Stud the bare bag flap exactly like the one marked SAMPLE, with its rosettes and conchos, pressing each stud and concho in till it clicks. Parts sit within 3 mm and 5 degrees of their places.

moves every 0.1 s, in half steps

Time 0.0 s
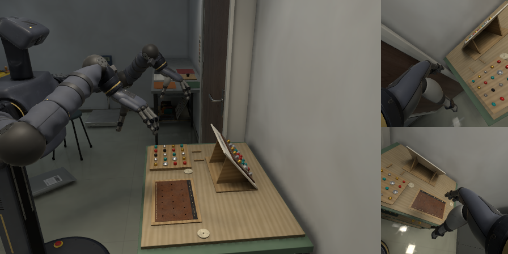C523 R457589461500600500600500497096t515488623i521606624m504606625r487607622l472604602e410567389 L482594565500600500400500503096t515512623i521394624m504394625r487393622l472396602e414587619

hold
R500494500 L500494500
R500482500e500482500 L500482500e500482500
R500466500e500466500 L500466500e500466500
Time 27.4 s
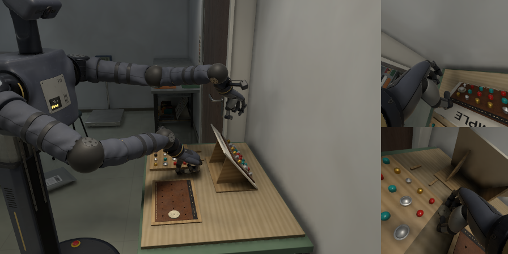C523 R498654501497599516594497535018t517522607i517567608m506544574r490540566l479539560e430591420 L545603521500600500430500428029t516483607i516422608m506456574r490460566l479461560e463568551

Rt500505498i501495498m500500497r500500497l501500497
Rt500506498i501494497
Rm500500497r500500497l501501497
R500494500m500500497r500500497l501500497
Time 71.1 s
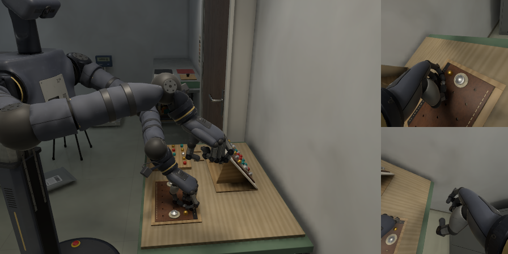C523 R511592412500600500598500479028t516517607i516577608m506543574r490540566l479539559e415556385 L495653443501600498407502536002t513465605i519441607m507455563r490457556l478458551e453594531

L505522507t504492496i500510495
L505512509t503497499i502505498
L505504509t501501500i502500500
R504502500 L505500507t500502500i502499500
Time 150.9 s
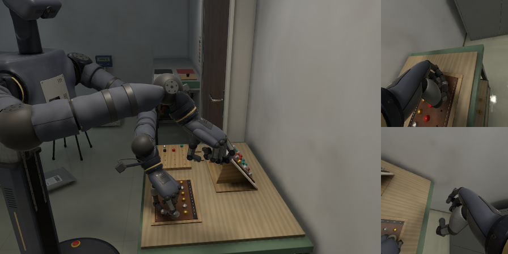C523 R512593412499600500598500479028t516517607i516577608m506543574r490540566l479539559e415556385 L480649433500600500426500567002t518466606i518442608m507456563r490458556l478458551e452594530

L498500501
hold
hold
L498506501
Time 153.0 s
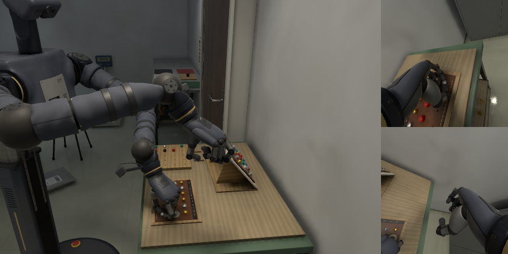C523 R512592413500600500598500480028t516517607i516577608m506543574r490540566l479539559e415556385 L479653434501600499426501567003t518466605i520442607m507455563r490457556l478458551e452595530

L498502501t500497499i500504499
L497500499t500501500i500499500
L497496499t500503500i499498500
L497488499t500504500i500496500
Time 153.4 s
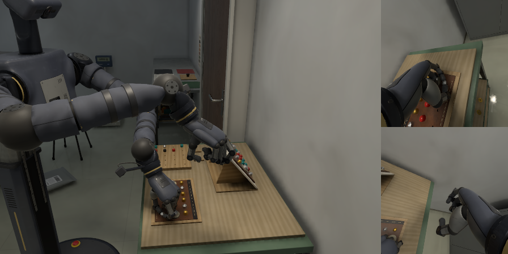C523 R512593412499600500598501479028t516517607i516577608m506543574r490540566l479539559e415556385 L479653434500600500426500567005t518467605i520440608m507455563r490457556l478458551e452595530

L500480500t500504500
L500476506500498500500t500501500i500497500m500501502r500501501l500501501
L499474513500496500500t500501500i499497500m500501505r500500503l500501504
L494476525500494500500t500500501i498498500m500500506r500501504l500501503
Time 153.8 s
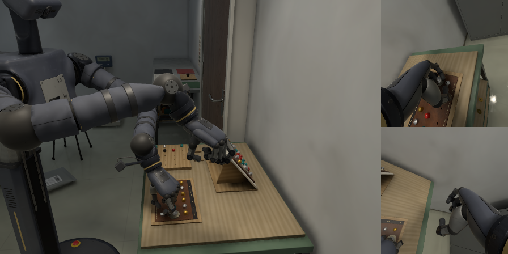C523 R512593412499600500598500479028t516517607i516577608m506543574r490540566l479539559e415556385 L479648435500600500425500566009t518470605i520437608m507456565r490458557l478459553e453593532

L492482541500494500500m499500506r500503505l501501505
L490490561500492500500i499499500m499500505r500503504l501501504e513498559
L488494577500490500500m500501504r500502504l501501504
L486498590500490500500m500501503l500500502
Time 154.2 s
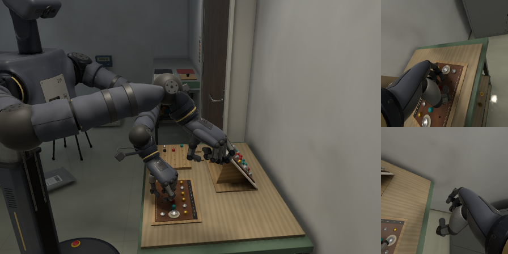C523 R512593412499600500598501480028t516517607i516577608m506543574r490540566l479539559e415556385 L477645447500600500421500561010t518471606i518435608m506456572r490461563l479461558e456593544

L483500598501492502500r500500502
L482500601501492502500l500500501e498502592
L482500602501490502500r500499501e493496592
L482500602503490501500r500499501
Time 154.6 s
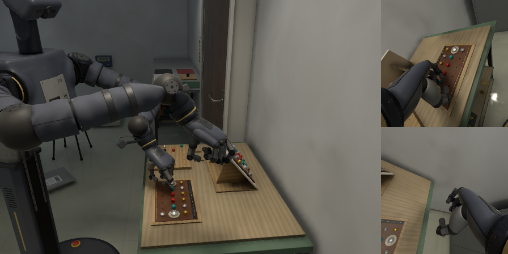C523 R512593412499600500598501480028t516517607i516577608m506543574r490540566l479539559e415556385 L473645469500600499417500555010t518471606i518435608m506457574r490460565l478461560e455594564

L482500602503490501500
L482500601500490500500
L482500601500490500500e471488594
L482500602501492502500e465480592
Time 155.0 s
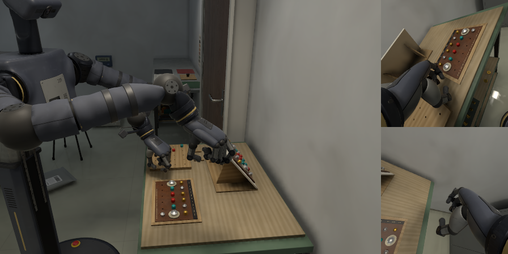C523 R512593412499600500598501480028t516517607i516577608m506543574r490540566l479539559e415556385 L470645491500600500413501549010t518471606i518435608m506457574r490460566l479461560e450593585

L484500602503492501500e459478592
L483500600503490501500e452478590
L482500601500490500500e444472586
L482500601500490500500e438464587
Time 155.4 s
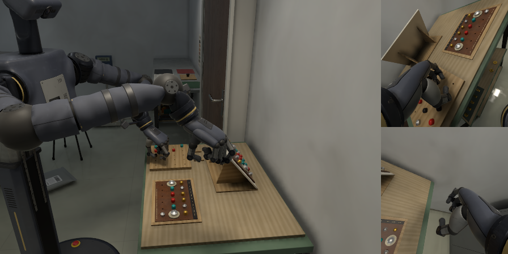C523 R512593412499600500598501480028t516517607i516577608m506543574r490540566l479539559e415556385 L466644514500600500409500542010t518471606i518435608m506457574r490460566l479461560e439588605

L483500598501492502500
L485500587501492502500
L486500573500492500500
L490504553
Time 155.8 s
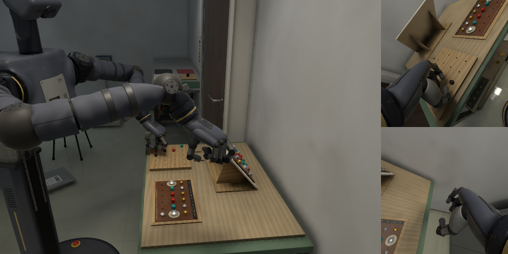C523 R512593412499600500598501480028t516517607i516577608m506543574r490540566l479539559e415556385 L463644533500600500407500537010t518471606i518435608m506457574r490460566l479461560e426580620

L494506536500498500500
L497508520
L499508509
L501508504
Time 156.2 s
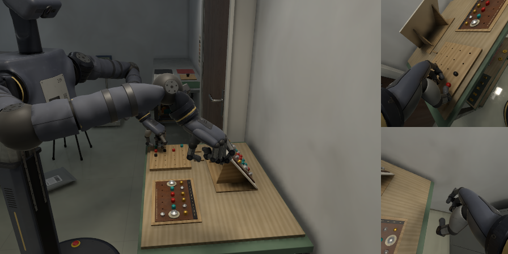C523 R512593412499600500598501479028t516517607i516577608m506543574r490540566l479539559e415556385 L462646538500600500407500536010t518471606i518435608m506457574r490460566l479461560e421577624

L501508502
L500508500
hold
hold
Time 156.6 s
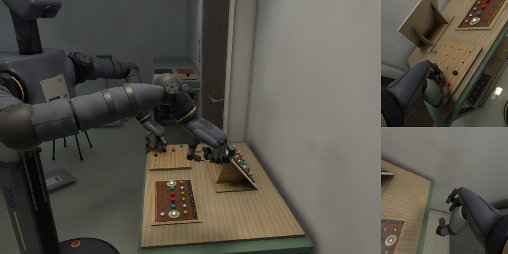C523 R512593412499600500598500479028t516517607i516577608m506543574r490540566l479539559e415556385 L462647538500600500407500536010t518471606i518435608m506457574r490460566l479461560e421578624

hold
L497510499
L497520499t500496500i500504500
L500518500t500495500i500505500
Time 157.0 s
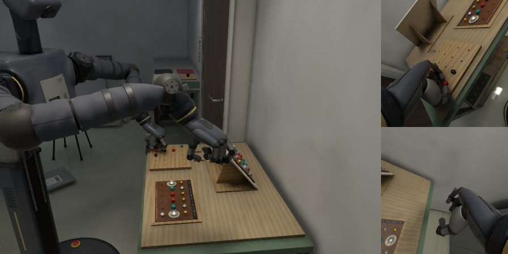C523 R512593412499600500598500479028t516517607i516577608m506543574r490540566l479539559e415556385 L462650538500600500407500536007t518469606i518437608m506457574r490460566l479461560e421579623

L500510500i500505500
Li501505500
Lt500504500i501505500
L500500500t500502499i500501499
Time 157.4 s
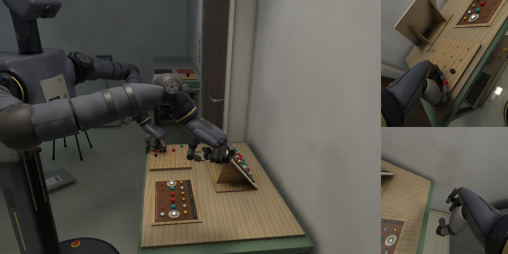C523 R512593412499600500598500479028t516517607i516577608m506543574r490540566l479539559e415556385 L462651538500600500407500536004t518468606i519442608m506457574r490460566l479461560e421579623

Lt500497497i500503497m500500498r500500498l500500498
Lt501492497i501506496m500500497r500500497l501500497
Lt501492497i502507496m500500497
Lt501492497i502509496m500500497r500500497l501499497
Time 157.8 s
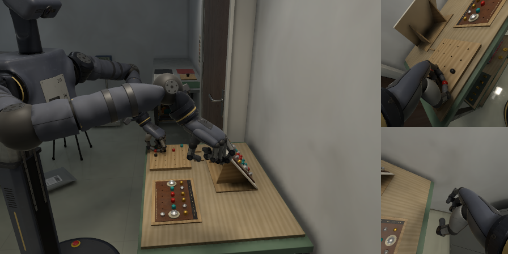C523 R512593412499600500598500479028t516517607i516577608m506543574r490540566l479539559e415556385 L462651538500600500407500536002t518466605i519442607m506457571r491460563l479461557e421580623

Lm500500497r500500497
L500492500m500500497l500500498
L500486500m500500497r500500497l500500498
L500478496i501509495m500500497l500500498
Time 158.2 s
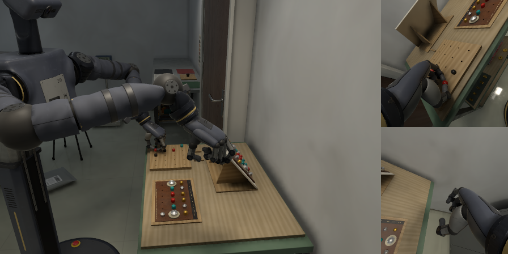C523 R512593412499600500598501479028t516517607i516577608m506543574r490540566l479539559e415556385 L462649538500600500407500536002t518466606i519442608m506457567r491460559l479460554e421579623

L501474487
L505476473500498500500m500500497r499499498l500499498
L508482457
L511490438502496499500e559528451
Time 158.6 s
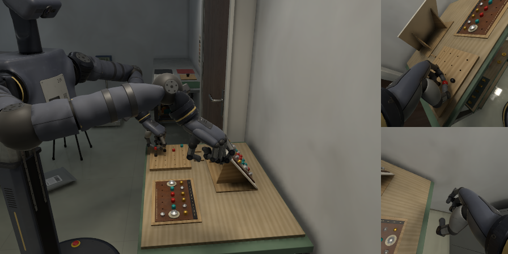C523 R512593412500600500598500479028t516517607i516577608m506543574r490540566l479539559e415556385 L463644531500600500406500534002t518466606i519442608m506457564r490459557l479459552e426581620

L514496422m500499499r500499499l500499499
L517500408500498500500
L518502399500496500500
L519502395500496500500m500499500r500498499
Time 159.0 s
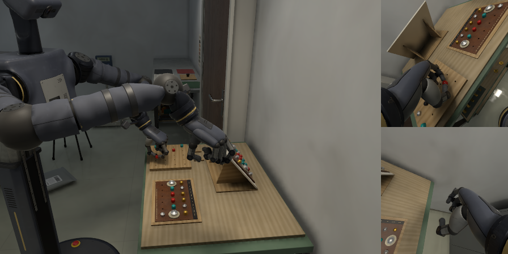C523 R512593412499600500598500479028t516517607i516577608m506543574r490540566l479539559e415556385 L467644510500600500405500532002t518466606i519442608m506456563r490458556l478458551e440590603

L517502396e558528396
L518502398500498500500
L518500398500496500500
L518500398
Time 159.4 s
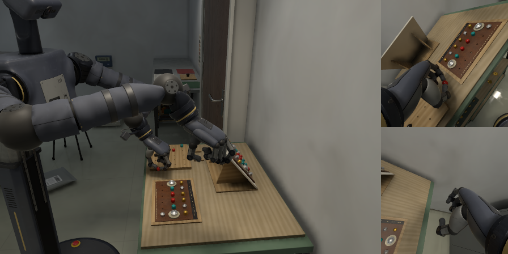C523 R512593412499600500598500479028t516517607i516577608m506543574r490540566l479539559e415556385 L471645488499600500405499530003t518466606i519442608m506455563r490457556l478458551e451596579

L518502398499498498500
L518502398499496498500e516506394
L517502396e512500393
L517502396499498498500e504498396
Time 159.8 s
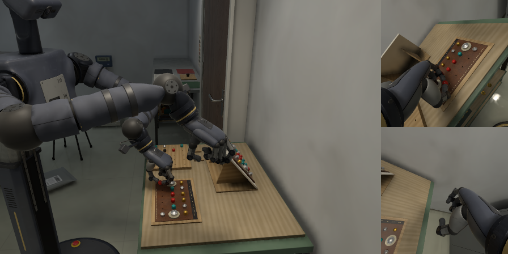C523 R512593412499600500598500479028t516517607i516577608m506543574r490540566l479539559e415556385 L474645465499600501404499528003t518466606i519442608m506455563r490457556l478458551e454598556

L518502399499498498500e497496399
L516502411499496498500e492494409
L514502427
L510504447
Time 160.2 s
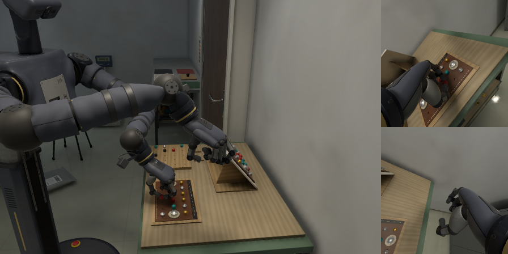C523 R512593412499600500598500479028t516517607i516577608m506543574r490540566l479539559e415556385 L477646446500600501403500526003t518466606i519442608m506455563r490457556l478458551e453597536

L508506463e496488465
L503508480e503482480
L501508491e504486492
L501508497e501496497
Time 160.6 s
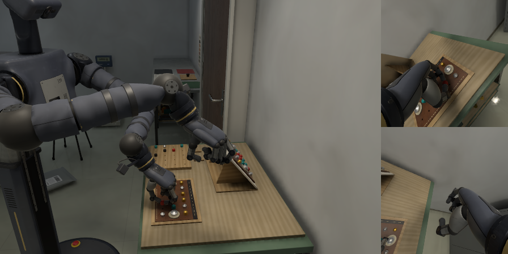C523 R512593412499600500598500479028t516517607i516577608m506543574r490540566l479539559e415556385 L478648442500600501403500526003t518466606i519442608m506455563r490457556l478458551e452594530

L500508500e498502501
L499508503
hold
L501502502
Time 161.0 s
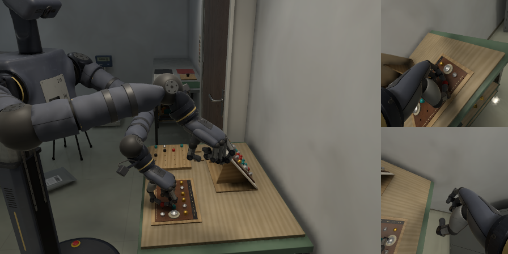C523 R512593412499600500598500480028t516517607i516577608m506543574r490540566l479539559e415556385 L478649442500600500403500526003t518466606i519442608m506455563r490457556l478458551e452594530

hold
L500500500
hold
L500500500
L500506500
L498512501
L498514501
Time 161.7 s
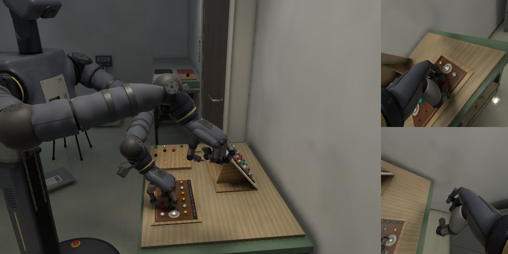C523 R512593412499600500598501479028t516517607i516577608m506543574r490540566l479539559e415556385 L478651442500600500403500526003t518466606i519442608m506455563r490457556l478458551e452595530

L500512500
L500508500
L500504500
hold
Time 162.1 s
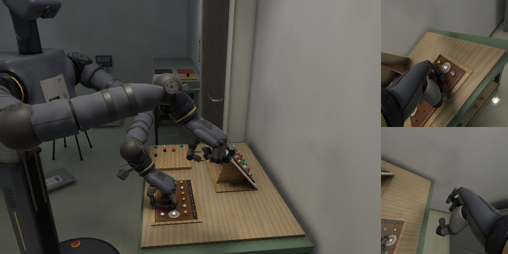C523 R512593412500600500598500479028t516517607i516577608m506543574r490540566l479539559e415556385 L478652442500600500403500526003t518466606i519442608m506455563r490457556l478458551e451596530

hold
hold
L500514500t501490496i502512493
L499524503
L499524503
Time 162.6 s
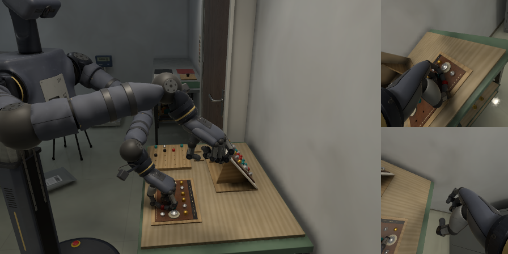C523 R512592413500600500598500480028t516517607i516577608m506543574r490540566l479539559e415556385 L478653443501600500403501526003t518466605i520442607m506455563r490457556l478458551e451597530

L500524500
Lt501489495
hold
L500522500
hold
L500520500t501491497i500510496
L500512500t500497499i500503499
L500502500t500501500i500499500
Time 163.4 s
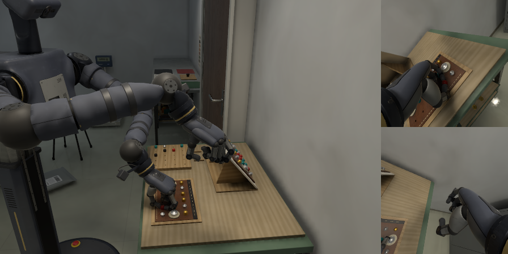C523 R512593412500600500598500479028t516517607i516577608m506543574r490540566l479539559e415556385 L478653442501600500403501526003t518466605i520441607m506455563r490457556l478458551e451597530

L500498500t500503501i500498500
L500494500t500504501i500497500
L500488500t500504501
L500480500t500501499i500497500m500501502r500501501l500501501
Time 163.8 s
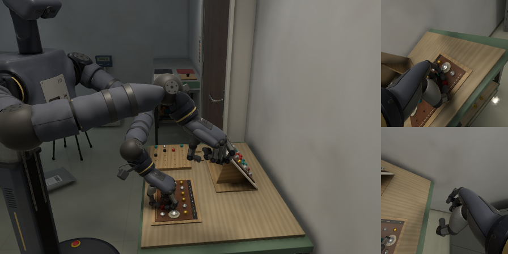C523 R512593412499600500598501479028t516517607i516577608m506543574r490540566l479539559e415556385 L478652442500600500403500526008t518470606i520439607m506455563r490457556l478458551e451596530

L500474504t500501500i499498501m500501505r500501502l500500503e511482507
L499474513i498497501m500502507r500502506l500501504
L495478527t500501501m500501507r500501504l501502506
L492482541501502502500m500500506r500501507
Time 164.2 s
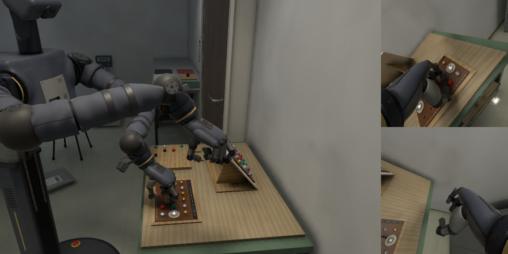C523 R512593412499600500598501479028t516517607i516577608m506543574r490540566l479539559e415556385 L477647445500600500403500526010t518471606i519435608m506457570r490459561l478460555e453594533

L489488562i499500500r500501505l500500502
L488494577500504500500i499500500r500501503l500500502
L484498591m500500501r500500501e509502593
L483500600500502500500r500500501e505496600
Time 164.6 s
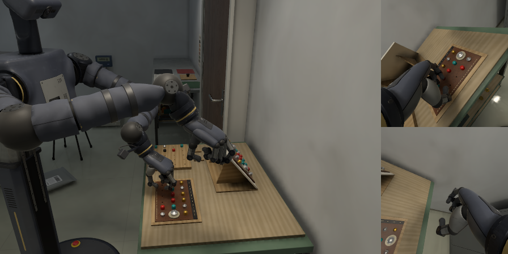C523 R512593412499600500598501480028t516517607i516577608m506543574r490540566l479539559e415556385 L475645461501600500404500528010t518471606i518435608m506457574r490460565l478461559e456594550

L482500602501502502500e497496603
L482500602501504502500e491494603
L482500602e485490604
L482500602501502502500e476490603
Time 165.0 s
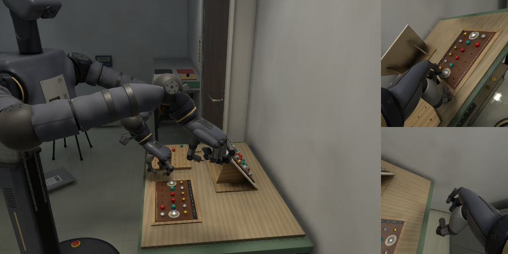C523 R512593412499600500598501480028t516517607i516577608m506543574r490540566l479539559e415556385 L471645484500600500405500530010t518471606i517435608m506457574r490460566l478461559e454593573

L482500601501504502500e470484603
L482500601e463478603
L482500602500502500500e454474602
L482500602500502500500e446470601
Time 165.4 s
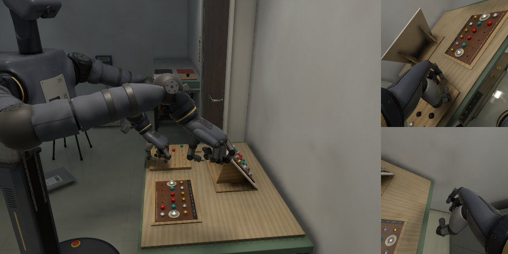C523 R512593412499600500598501480028t516517607i516577608m506543574r490540566l479539559e415556385 L468644506500600500405500532010t518471606i517435608m506457574r490460566l478461559e446588596

L482500602501504502500e438464597
L482500602e430458594
L482500602500502500500
L483498598500502500500
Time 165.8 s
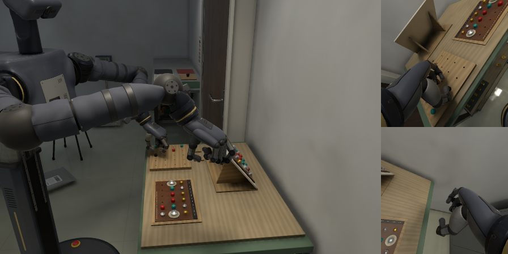C523 R512593412499600500598501480028t516517607i516577608m506543574r490540566l479539559e415556385 L464644526500600500406500534010t518471606i517435608m506457574r490460566l478461559e431580617

L485498587500502500500
L486500573500502500500
L490504555
L494506536
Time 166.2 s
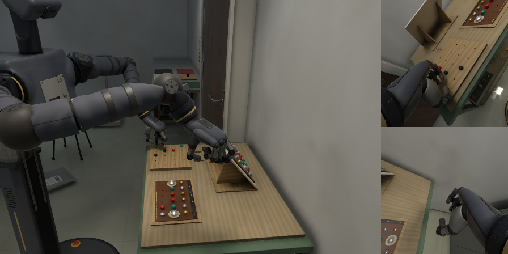C523 R512593412500600500598500480028t516517607i516577608m506543574r490540566l479539559e415556385 L461644545500600500406500535010t518471606i517435608m506457574r490460566l478461559e416571628

L497508520
L500508511
L500508504
L501508502
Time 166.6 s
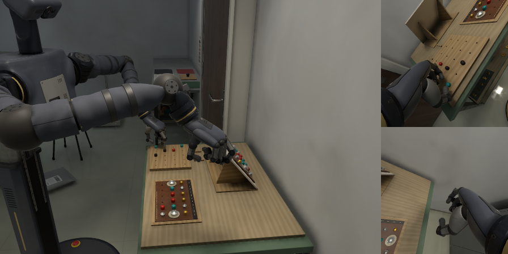C523 R512593412499600500598501479028t516517607i516577608m506543574r490540566l479539559e415556385 L461646548500600500406500535010t518471606i517435608m506457574r490460566l478461559e413570629

L500508500
hold
hold
hold
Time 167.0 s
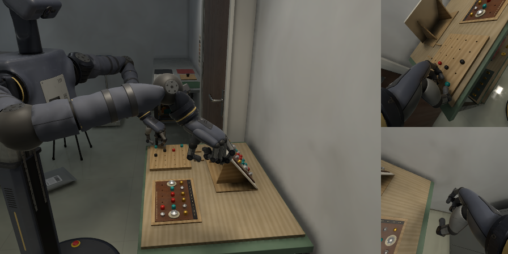C523 R512593412499600500598500479028t516517607i516577608m506543574r490540566l479539559e415556385 L461647548500600500406500535010t518471606i517435608m506457574r490460566l478461559e414570629

L500510500
L500520500500502500500t500496500i501504500
L500518500t500495500i501505500
L500510500i501505500
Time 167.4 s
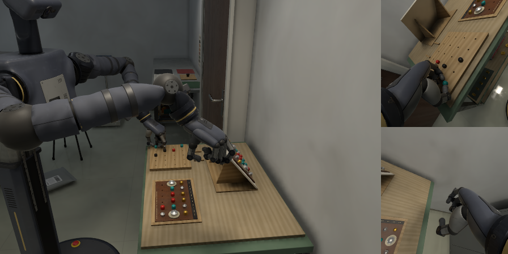C523 R512593412499600500598501479028t516517607i516577608m506543574r490540566l479539559e415556385 L461650548500600500407500536005t518467606i518439608m506457574r490460566l478461559e414572629

Li500505500
L500502500t500499500i500505500
Lt500502499i500502499
Lt501498498i501504497m500500498r500500498l501500499
Lt501493496i502506495m500500497r500500497l501500497
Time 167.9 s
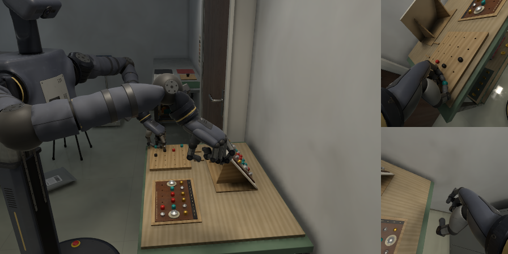C523 R512593412499600500598500479028t516517607i516577608m506543574r490540566l479539559e415556385 L461651548500600500407500536004t518468606i518442607m506457574r490460566l479461559e414572629

Li501507496m500500497
Lt500491497i501509496m500500497r500500497l500500497
L500498500t500492497m500500497r500500497
L500492500m500500497r500500497l500500498
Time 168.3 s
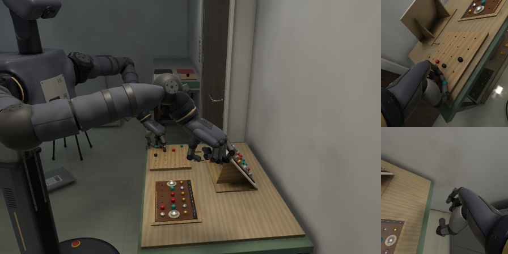C523 R512593412499600500598500479028t516517607i516577608m506543574r490540566l479539559e415556385 L461651548500600500407500536002t518466606i518442608m506457569r490460562l479460555e414572629

L500486500m500500497r500500497l501499498
L500478496
L501472487m500500497r500499497l500499498
L504476471
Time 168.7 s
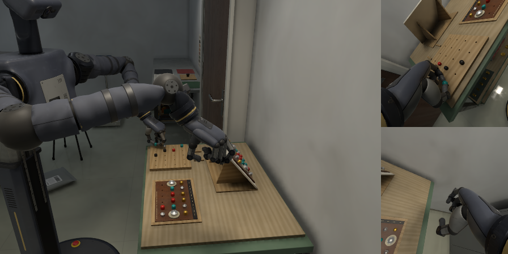C523 R512593412499600500598500479028t516517607i516577608m506543574r490540566l479539559e415556385 L461646547500600500407500536002t518466606i518442608m506457566r491460559l479459553e414571629

L507484455
L513490436m500499498r499499499l500499499e563526462
L516496422
L517500408
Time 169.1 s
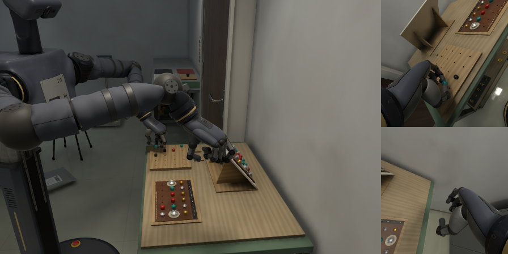C523 R512593412500600500598500479028t516517607i516577608m506543574r490540566l479539559e415556385 L463644534500600500407500536002t518466606i518442608m506456563r490459557l478458552e426577621

L518502398m500499499r500499499l500500499
L518502393
L518500393e572538401
L519502395e565528397
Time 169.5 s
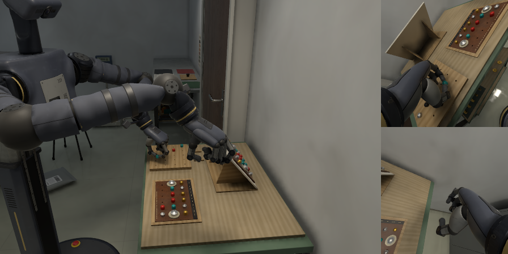C523 R512593412499600500598500479028t516517607i516577608m506543574r490540566l479539559e415556385 L467644511500600500407500536003t518466606i518442608m506455562r490458556l478458551e443587601

L517502396e554526397
L517502396e544524394
L517502396e536520395
L519502395500500500500e527516394
